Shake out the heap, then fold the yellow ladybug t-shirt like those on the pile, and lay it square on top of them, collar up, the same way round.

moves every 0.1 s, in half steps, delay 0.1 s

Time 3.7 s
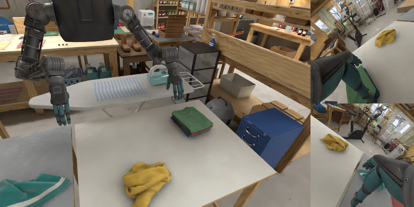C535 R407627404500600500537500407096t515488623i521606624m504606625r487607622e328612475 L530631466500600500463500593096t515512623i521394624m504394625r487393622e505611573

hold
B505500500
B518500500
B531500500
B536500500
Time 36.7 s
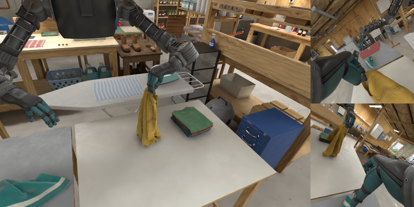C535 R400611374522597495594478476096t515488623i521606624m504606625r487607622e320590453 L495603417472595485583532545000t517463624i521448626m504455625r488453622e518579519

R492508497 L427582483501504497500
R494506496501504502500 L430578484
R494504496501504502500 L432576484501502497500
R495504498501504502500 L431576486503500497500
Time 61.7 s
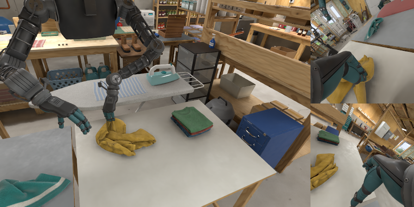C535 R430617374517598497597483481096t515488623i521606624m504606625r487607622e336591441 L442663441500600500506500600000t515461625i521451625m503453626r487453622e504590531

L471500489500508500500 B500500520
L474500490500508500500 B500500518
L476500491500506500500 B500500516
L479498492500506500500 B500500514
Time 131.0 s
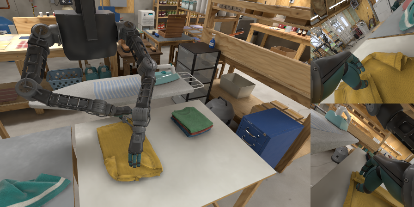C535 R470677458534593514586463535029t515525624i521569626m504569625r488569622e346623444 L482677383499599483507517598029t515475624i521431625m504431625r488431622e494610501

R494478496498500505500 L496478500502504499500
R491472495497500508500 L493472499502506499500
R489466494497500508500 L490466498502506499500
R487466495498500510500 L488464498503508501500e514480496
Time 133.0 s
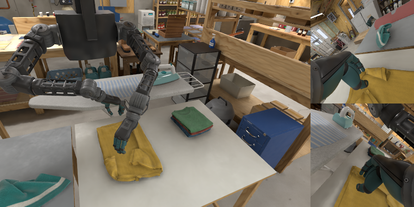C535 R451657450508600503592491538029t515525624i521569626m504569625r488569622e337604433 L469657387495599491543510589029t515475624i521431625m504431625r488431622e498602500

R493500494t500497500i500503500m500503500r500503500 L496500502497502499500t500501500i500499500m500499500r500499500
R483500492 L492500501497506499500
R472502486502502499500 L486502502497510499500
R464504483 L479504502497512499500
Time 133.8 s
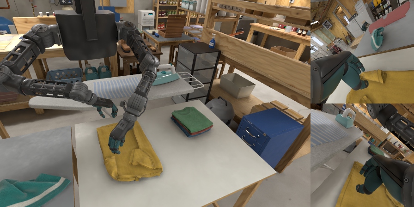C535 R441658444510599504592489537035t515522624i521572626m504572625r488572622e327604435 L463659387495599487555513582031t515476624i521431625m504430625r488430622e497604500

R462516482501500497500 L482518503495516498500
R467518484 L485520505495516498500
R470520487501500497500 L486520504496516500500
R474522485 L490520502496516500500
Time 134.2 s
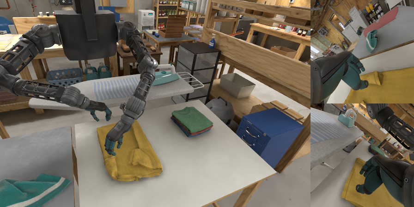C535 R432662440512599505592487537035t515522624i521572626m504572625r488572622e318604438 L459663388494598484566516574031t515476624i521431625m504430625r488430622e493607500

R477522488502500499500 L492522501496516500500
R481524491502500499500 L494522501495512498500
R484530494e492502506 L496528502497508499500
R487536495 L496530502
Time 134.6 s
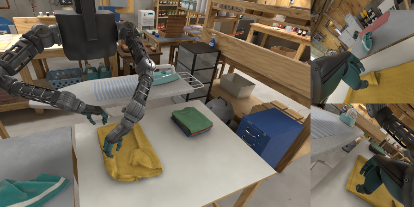C535 R429667438513599506592486537035t515522624i521572626m504572625r488572622e316604439 L458667388494598481572518567031t515476624i521431625m504430625r488430622e491609499

R489536494 L497532499
R492536497 L499530498
R495530498 L500524500
R497522499 L501518502
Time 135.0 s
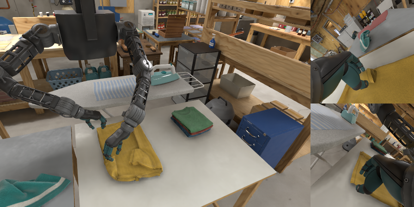C535 R426675437513599506592486537035t515522624i521572626m504572625r488572622e315607441 L457673388493598481572518567031t515476624i521431625m504430625r488430622e486610498

R500510500
hold
hold
R500500500
hold
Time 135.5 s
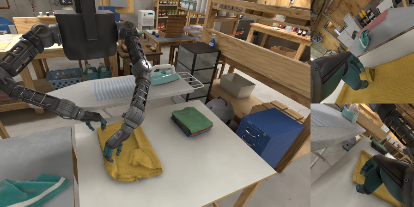C535 R426676437513599506592486537035t515522624i521572626m504572625r488572622e315607441 L457674388493598481572518567031t515476624i521431625m504430625r488430622e485611498

R500502500 L500504500
R500504500 L502506499
R500508500 L502510499
R500512500 L502512499
R500512500499500498500 L503514501502498499500
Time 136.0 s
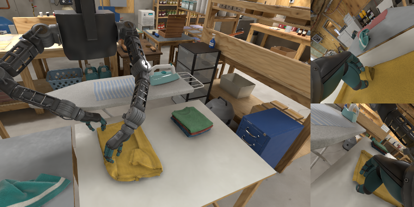C535 R426677437513599506592486537035t515522624i521572626m504572625r488572622e316608441 L458676388493598481572518567031t515476624i521431625m504430625r488430622e484611497

R498512501 L503514501
R500508500 L503510501
R500506500 L502508499
hold
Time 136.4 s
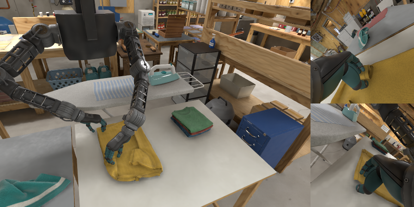C535 R426680437513599505592486537035t515522624i521572626m504572625r488572622e316609442 L458679388493598482572517568031t515476624i521431625m504430625r488430622e482611497

hold
hold
R500502500t500504500i500494499m500496500r500495500 Lt500495500i500505500m500504500r500505500
Rt500505500i500494500m500495500 Lr500506500
R500504500r500495500 Lt500495500i500505500m500504500r500506500
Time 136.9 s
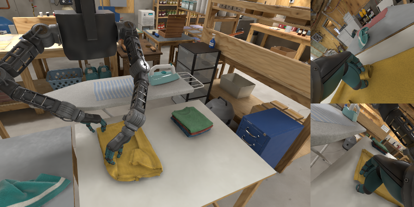C535 R426680437513599505592486537029t515524624i521567625m504569625r488569622e316609442 L458679388493598482572517568025t515473624i521434625m504433625r488434622e482611497

Rt500504500i500496500m500495500r500495500 L500502500t500496500i500505500m500504500r500506500
Rt500503500i500494500m500495500r500495500 Lt499496500i500505500m500504500r500506500
Rt500503500m500495500r500495500 Lt499496500i500505500m500504500r500506500
R501504502t500504500i500495500m500495500r500495500 Lt500496500i500506500m500504500r500506500
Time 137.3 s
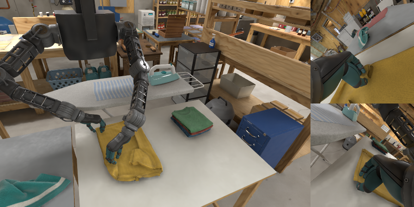C535 R426680437513599505592486537020t515528624i521562626m504563625r488563622e316609442 L458679388494598482572517568015t515468624i521440626m504437625r488441622e482611496

R501504502500500500500i500494500m500495500r500495500 Lt500496500i500506500m500504500r500506500
R501506502t500504500i500494500m500495500r500494500 Lt500496500i500506500m500504500r500506500
Rt499504500i500494500m500495500r500494500 L498502501499502498500t500496500i500506500m500505500r500506499
R501506502t499504500i500494499m500495500r500494500 Lt500495500i500506499m500505500r500506499
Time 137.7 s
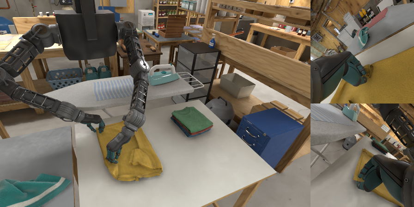C535 R426680437513599505592486537010t516531624i521555626m504557625r488556622e316609442 L458679388494598482572517567004t515464624i521446626m504442625r488449622e482611496

Rt499504500i500494499m500495500r500494500 Lt500495500i500507498m500505500
R501506502t500504500i500494499m500495500r500494500 Lt500494500m500505500
Rt500504500m500495500r500495500 L501502502t500493499m500505500r500501500
Rt500505500i499496499m500495500 Lt500492499i499503499m500505500
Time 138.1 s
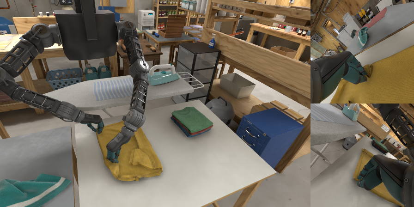C535 R426680436513599505592486537000t516535624i522549625m504551626r488549622e316609442 L458679388494598482572517567000t514462626i522448626m504448625r488453621e482611496

Rt500505500m500495500 Lt501496499i499502500m500503500
Rt499507500 Lt502481493i498511496m501504498
R499508503t500508499i500497499m500498499 Lt504466484i497521491m501508495
Rt501511497i499493498m500496498 Lt507456475i497526487m501512493
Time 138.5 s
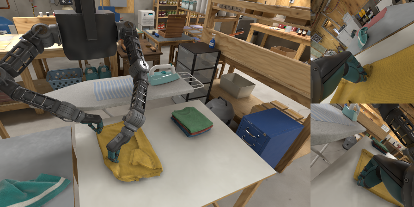C535 R426680437513599505592486537000t515536626i521550626m504548626r488547622e316609442 L458679388494598482572517567000t514461626i521449626m504450626r488453621e482611496

Rt503527489i498484493m501492495
Rt505539479i497476488m502488493
Rt506542476i497474486m502487492
Lt507460477
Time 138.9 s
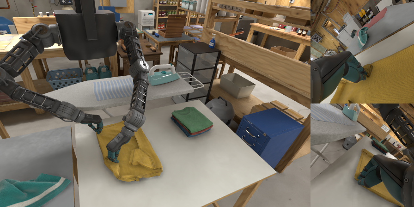C535 R426680437513599505592486537000t515539625i521549625m503547625r488547622e316609442 L458679388494598482572517567000t513456624i522448626m505452625r488453621e482611496

Rt506540477
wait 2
R502504504501500502500 L503498501
R504502505499500503500 L504494500497502499500
R506498504498500505500 L506486499
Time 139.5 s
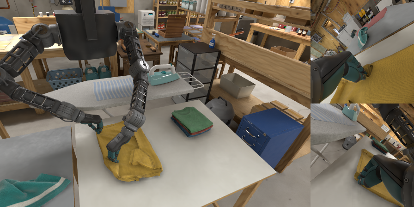C535 R426680437512599505592487537000t515540625i521549625m503547625r488547622e316609441 L458679388494598481572517567000t513456624i522448626m505452625r488453621e482611497

R507494506499500507500 L508482499497502497500
R511488504499500507500 L510476498496504495500
R511486504497500508500 L510474498493504494500
R512484503495500509500 L510474498494504496500
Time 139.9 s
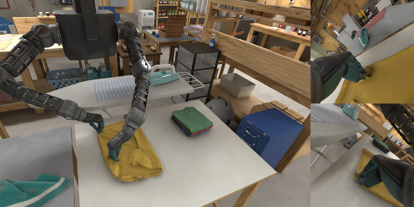C535 R428679437508600503593491537000t515540625i521549625m503547625r488547622e319608440 L460675387496598479575517564000t513456624i522448626m505452625r488453621e486611498

R511486506497500508500 L510474498494504496500
R511486504497500508500 L512476497494504496500e520490502
R508488503497500508500 L510480498496504495500e519490503
R508492503e513490490 L508484499
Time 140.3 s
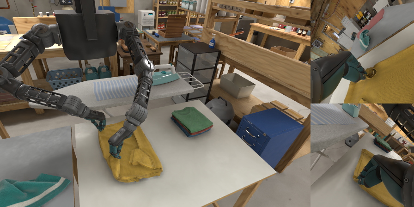C535 R429676438503600501593497537000t515540624i521549625m503547625r488547622e321607438 L462670387498597475577518562000t513456624i522448626m505452625r488453621e489610499

R503494503499498503500 L504488498497502499500
R501496502 L499494498
R501500502501500502500
hold
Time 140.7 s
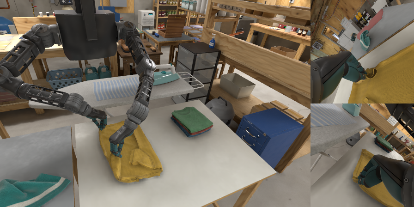C535 R430675439500600500593500538000t515540624i521549625m503547625r488547622e323605437 L463668386499596473578517560000t513455624i522448626m505452625r488453621e491609499

hold
hold
L500500500
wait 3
R503498501498500501500 L506496498499500498500
R505496502499500503500 L510490498
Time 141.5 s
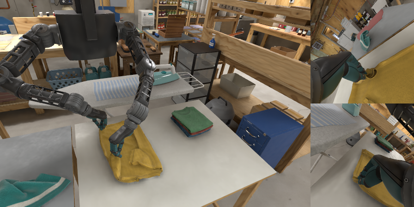C535 R431675439500600500593500538000t515540624i521549625m503547625r488547622e323605437 L463668386499596473578517560000t513455624i522448626m505452625r488453621e491609499

R510494502498500505500 L517486499498502496500
R512494503496500506500 L523484499498504496500
R516494506497500508500 L528482499496504495500
R516494506497500508500 L530482500496502495500
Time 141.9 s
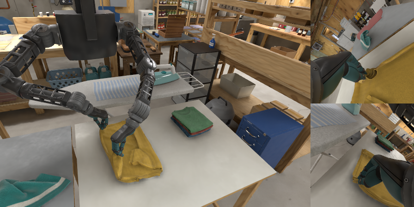C535 R432674440496600498593504538000t515540624i521549625m503547625r488547622e327605436 L467665386501596472579516559000t513455624i522448626m505452625r488453621e493607500

R518494505495500509500 L533484501498502494500
R516496506495500509500 L533486501498504494500
R515496504495500509500 L533488501495504493500
R515498504496500511500 L533492501495504493500
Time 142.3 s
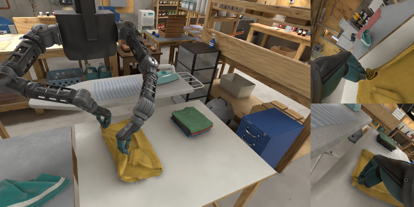C535 R435673441490599496592511537000t515540624i521549625m503547625r488547622e332604434 L474662386504595470581515557000t513455624i522448626m505452625r488453621e496606501

R516500506496500511500 L533496501496504495500
R514500507497502508500 L534498503498502494500
R514500507497500508500 L535502505497502493500
R513502505497500508500 L532504504495502493500
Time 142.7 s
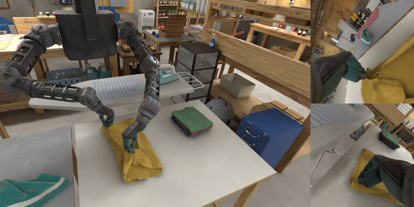C535 R438672442483598493591518536000t515540624i521549625m503547625r488547622e338604433 L481661386508594467583513555000t513455624i522448626m505452625r488453621e498605502

R516502506497500508500 L532508504496502495500
R513504505495500509500 L532510504496502495500
R513506505495500509500 L533512505496502495500
R513508505497500508500 L535516505495500493500
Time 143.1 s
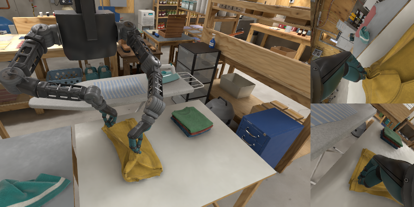C535 R441673443477597490590525536000t515540624i521549625m503547626r488547622e344604433 L487662387510592463584511553000t513455624i522448626m505451625r488453621e500606503

R511506506497500508500 L533516505
R509506505498500505500 L526516504498500494500
R508506503498500505500 L519512503
L512510503497502497500
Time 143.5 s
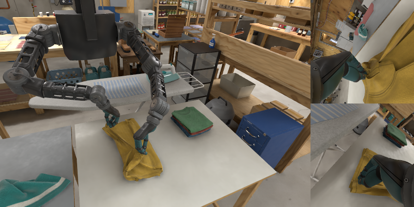C535 R443674444473596489589529536000t515540624i521549625m503547626r488547622e348604433 L493665388513591462585510553000t514455624i522448626m505451625r488453621e500607504

L507506501
R500502500
hold
R500500500
